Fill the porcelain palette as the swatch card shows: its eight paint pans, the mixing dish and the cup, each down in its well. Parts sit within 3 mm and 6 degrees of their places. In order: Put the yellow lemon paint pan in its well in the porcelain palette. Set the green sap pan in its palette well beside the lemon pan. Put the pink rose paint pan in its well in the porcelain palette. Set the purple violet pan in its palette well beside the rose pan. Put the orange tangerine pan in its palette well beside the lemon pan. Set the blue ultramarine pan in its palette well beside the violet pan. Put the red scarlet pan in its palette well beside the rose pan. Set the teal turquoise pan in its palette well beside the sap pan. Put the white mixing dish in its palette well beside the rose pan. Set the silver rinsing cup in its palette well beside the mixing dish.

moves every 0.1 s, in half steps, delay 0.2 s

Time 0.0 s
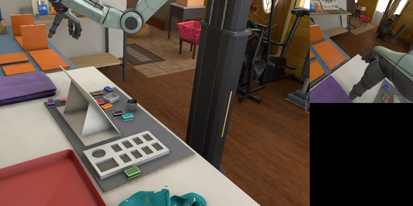C528 R393600606463593510554513583115t519487648i527625649m505626650r484626645e482571575

hold
Rm500498500
Ri497500500m500477498r500488501
Ri495500500m501448482r500451492
Ri493500499m502435455r502429465
Rm502452449r503439437
Rm502478463r503470444
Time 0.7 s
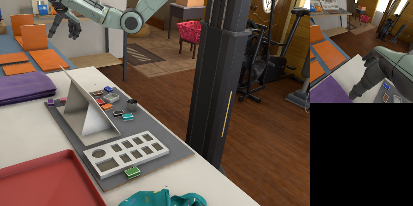C528 R393600606463593510554513583099t519487648i524624649m506587641r483594644e482571575

Rm501495485
Rm501498492r500500491
Rm500500494r500500497
B496500500
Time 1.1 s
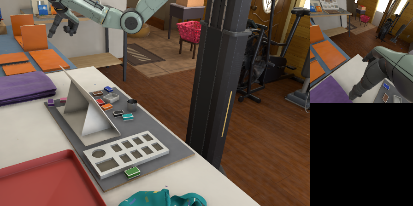C528 R393600606463593510555513583080t520487647i520621650m508553595r486548582e482571575

B485500500
B471500500
B460500500
B454500500
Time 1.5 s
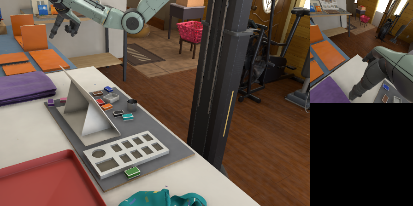C528 R396601608464593510555512583080t520487647i520621650m508553590r486548580e485571577

B453500499
B459500499
B470500500
B484500500
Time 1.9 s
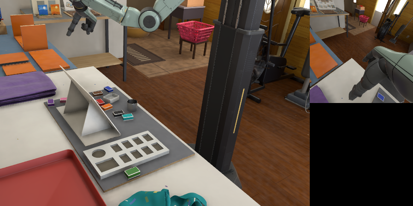C528 R415599619463592510555513583080t520487647i520621650m508553590r486548580e501571586

hold
hold
hold
hold
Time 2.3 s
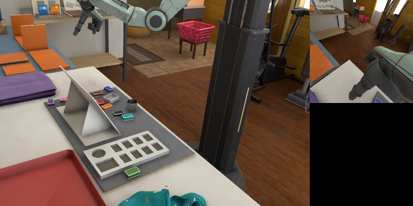C528 R419600622463592510555513583080t520487647i520621650m508553590r486548580e509571590

hold
hold
hold
hold
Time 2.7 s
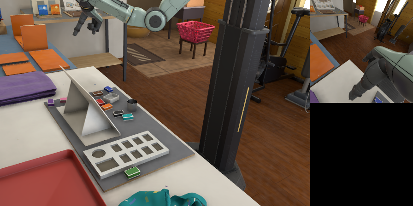C528 R419600622463593510555513583080t520487647i520621650m508553590r486548580e508571590

R500504500
R502512501e500512500
R502524501e500528500
R500536500e500538500
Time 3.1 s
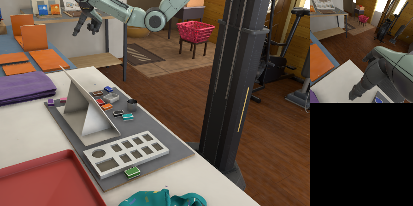C528 R419600622464593510555513583080t520487647i520621650m508553590r486548580e508571590

R498546499e500542500
R498552499e503544499
R500546500e503544499
R502542501e502542501
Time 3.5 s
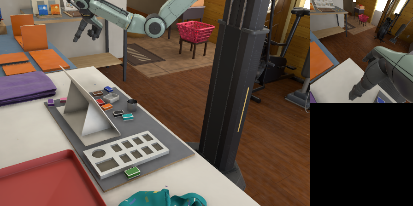C528 R419610622464593510555513583080t520487647i520621650m508553590r486548580e508578590

R500540500e500540500
R500540500e500540500
R500540500e500540500
R500540500e500540500
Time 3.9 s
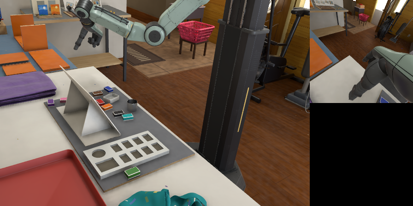C528 R419619622463593510555513583080t520487647i520621650m508553590r486548580e509588590

R500538500e500540500
R500536500e500540500
R500538500e500540500
R500540500e500540500
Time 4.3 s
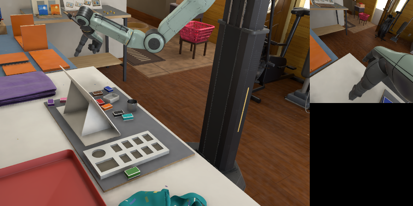C528 R419628622463593510555513583080t520487647i520621650m508553590r486548580e509596590

R501540498e500540500
R501536498e500540500
R500528500e497538501
R500516500e497524501
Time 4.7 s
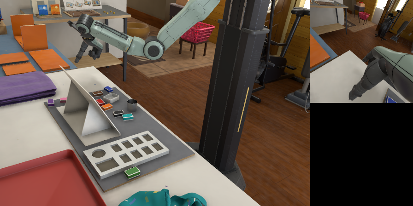C528 R419637622464593510555513583080t520487647i520621650m508553590r486548580e509605590

hold
hold
hold
hold
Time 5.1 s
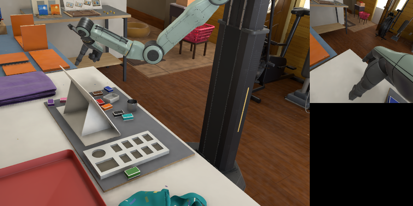C528 R419640622463593510555513583080t520487647i520621650m508553590r486548580e508611590

R499498497500494500500t500501500i499500500
R501492494500488500500t500504501i500496500
R501492489502482501500t500508501i500493500
R502496485502476501500t500510501i500490500
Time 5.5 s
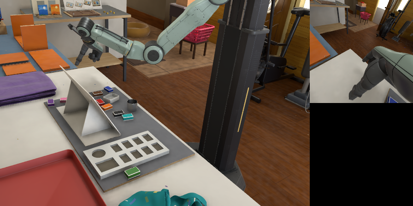C528 R419639621463593509552513584079t520488648i519620650m508553590r486548580e509611590

R501498482502470501500t500511501i500490500
R500500479502464501500t500511500i500490500
R500502479502462501500t500511500i500490500
R501504478502462501500t500510500i500489500
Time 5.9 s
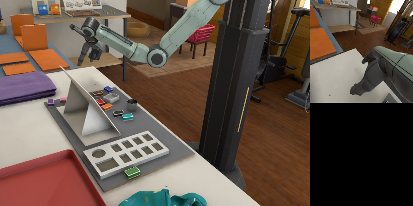C528 R419638617462592502534512593062t520499649i520608650m508553590r486548580e513615589

R501504478503464504500t500510500i500489500
R500504479501464503500t500510500i500490500
R500504479501462503500t500509500i500496500
R500504479501462503500t500498500
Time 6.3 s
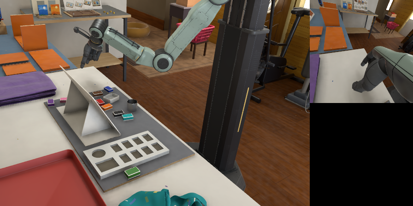C528 R419639612462592493506510599042t520512649i520595650m508553590r486548580e521620589

R500504479501462503500t500506499i501490498m500500499r500500499
R498506478501462503500t500500499i500498500m500499500r500501500
R498506478501464503500t500505500m500500501
R500506479501464503500t500505500i500499500m500500501
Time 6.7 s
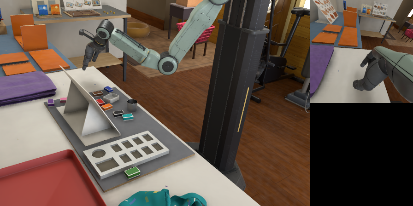C528 R419640607464592482476509597033t520518649i520587649m508553589r486548579e527624591

R500504479498462503500t501514499i501487498m500500497r500500497
R501506478498462503500t500501500i500501500m500501500r500499500
R498506478501464503500t500498500m500500501
R498508478501464503500i499509501m500500502
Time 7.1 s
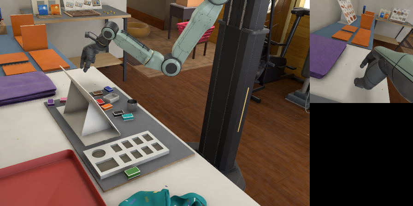C528 R419641602469591473450509586021t520527648i521582649m508552588r486549578e532626592

R498506478498462503500
R500506479498462503500
R498506478499462502500
R498508478499464502500
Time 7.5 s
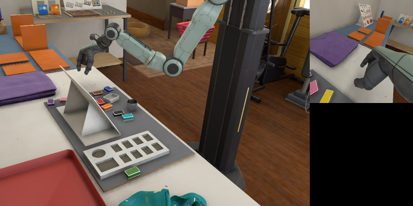C528 R419642597476591465427507568030t520522648i520590650m508552590r486548579e535628594

R498506478498464503500
R498506478498462503500
R498506478499462502500
R497508477497464501500
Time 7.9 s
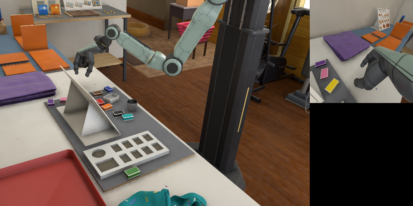C528 R419644591485590460411506545030t520522648i520590650m508552590r486548579e535628596

R497508477496464503500
R498508478496462503500
R499508477499462502500
R498508476499464502500
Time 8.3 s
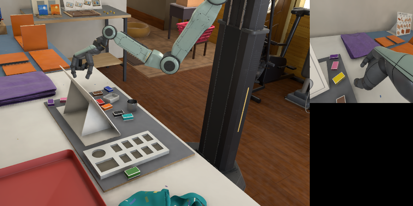C528 R419646586496590456402505517030t520522648i520590650m508552590r486548579e532626599

R497508477497464501500
R497508477497462501500
R498508476496462503500
R498510476497464501500
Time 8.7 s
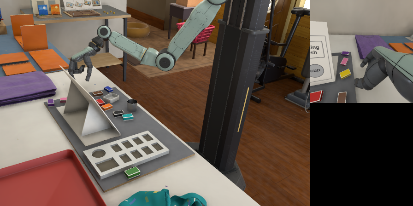C528 R419648581509589456401504488030t520522648i520590650m508552590r486548579e526623601

R498510476497464501500
R498508476497464501500
R498510476497462501500
R498510476497462501500
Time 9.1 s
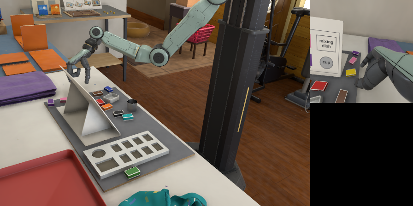C528 R419650575520589458408502461030t520522648i520590650m508552590r486548579e518618602

R498512476497464501500
R498512476497464501500
R498512476498468499500
R497512480498472499500
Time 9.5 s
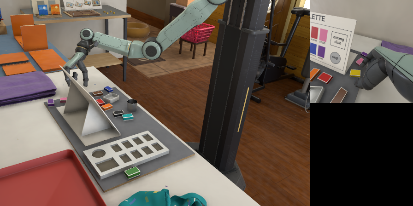C528 R419652570531588464423501436030t520522648i520590650m508552590r486548579e508609602

R499512486499478502500
R499510490499486502500
R501506494500492500500
R499502497
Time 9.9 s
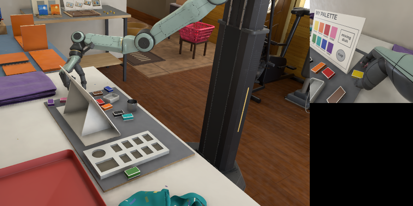C528 R419655566538587470438500422030t520522648i520590650m508552590r486548579e498599601

hold
hold
hold
R499520497t500504500i500497500
R498538495t500507500i500493500
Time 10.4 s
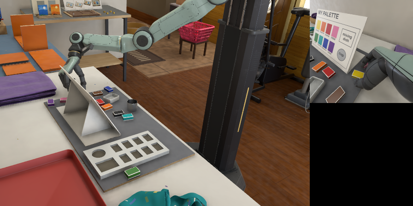C528 R419656566539587471439500420030t520522648i520590650m508552590r486548579e496597601

R498530495t499510500i500490500
R498510499t500511500i501489500
Rt500510500i501489500
Rt500501500i500497500m500500499
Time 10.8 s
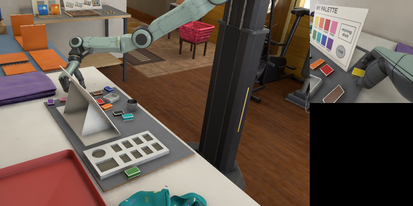C528 R419661565539587470439500420021t520528648i520584650m508552590r486548579e494595601

Rt500504499i500494498m500500497r500501498
Rt501509497i502489496m500500496r500500496
Rt501511497m500500496
Rt501513497i502489497m500500496r500500496
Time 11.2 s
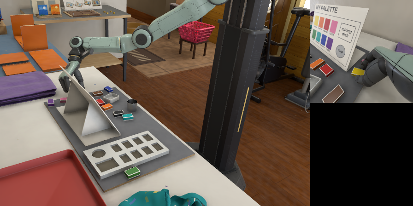C528 R419661565539587470439500421012t519533649i520578650m508552589r486548579e495595601

R505490507m500500496r500500497
R510480515t501512497m500500496r500500497
R523476517500502500500m500500496r500501497
R536476513
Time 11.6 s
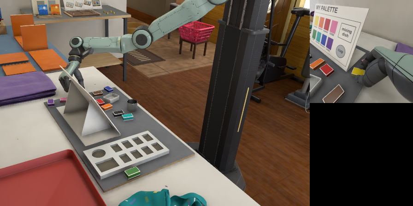C528 R419661566539587471439500421011t519535648i521577650m508552583r486548574e495596601

R546478507500502500500m500500496r500501497
R552482492500504500500
R558484475499504497500m500501497r500501497
R562484463499504497500
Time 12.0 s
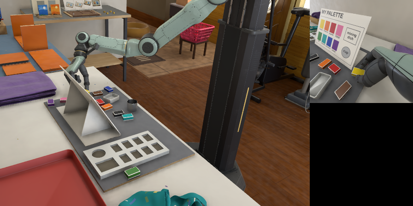C528 R426655569537588470438500422010t519535648i521577650m508552579r486549571e505607602

R568486451498504499500
R576488437498504499500t502511497m500501499r500502499
R579490427499506497500
R580492423499506497500
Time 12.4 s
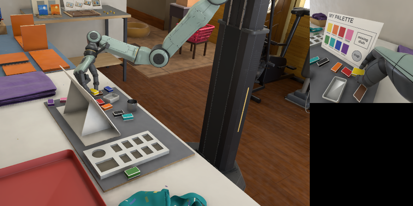C528 R439652561536588469435500424011t519535648i521577650m508553576r486550568e519619598

R576494421499506497500
R574496417498506499500
R574498417498506499500
R574498417498508499500
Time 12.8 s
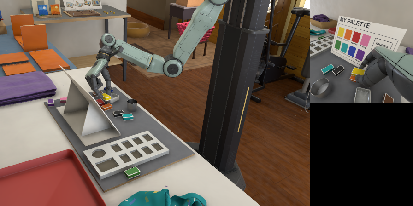C528 R456650545534588467431500428011t520535648i521577650m508554576r486552567e536628591

R572498416498508499500
R570498415498506499500
R567500416498506499500
R567502416498506499500
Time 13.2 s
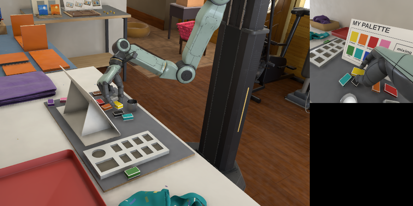C528 R472649526532588465427500432011t520535648i521577650m508554576r486552567e551633587

R568502414498506499500
R567502413498508499500
R567504413498508499500
R567506413497508501500
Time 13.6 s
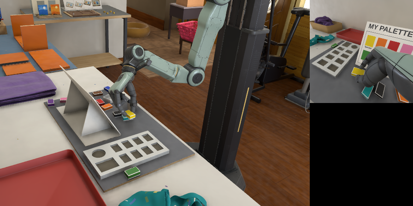C528 R487650507531588464424501435011t520535648i521577650m508554576r486552567e561635585

R565508412497506501500
R565510412498506499500
R558512420500506500500
R550514431499506502500
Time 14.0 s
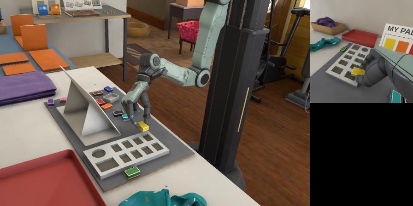C528 R502651488529588462420500440011t520535648i521577650m508554576r486552567e566636583

R538514448497504501500
R527514464498504499500
R513512480
R505506491
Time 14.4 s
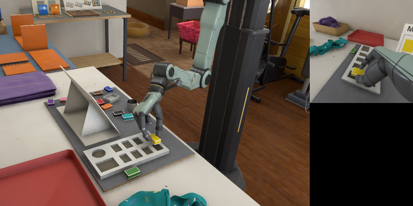C528 R513654473527588461418500443011t520535648i521577650m508554576r486552567e568636581

hold
hold
hold
R500504504500502500500
R502506505
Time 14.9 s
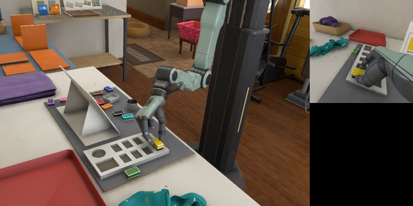C528 R515656470527588460417500444011t520535648i521577650m508554576r486552567e568636580

R503506504500502500500
R501506503
R500506500
R500506500
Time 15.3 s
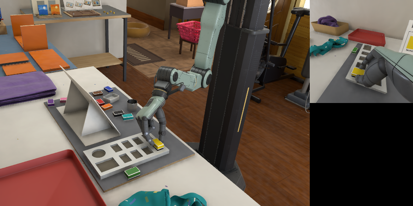C528 R515657471527588460416500445011t520535648i521577650m508554576r486552567e569636581

R500506500
R500508500
hold
hold
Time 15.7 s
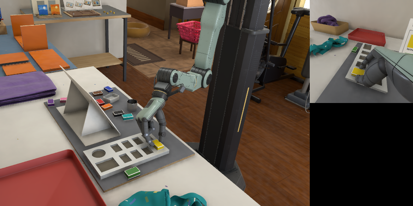C528 R515658470527588460416500445012t520535648i521576650m508554576r486552567e569636581

R500502500
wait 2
Rt500506499i500495499
Rt499500500i500499500
Rt500499500i500501500
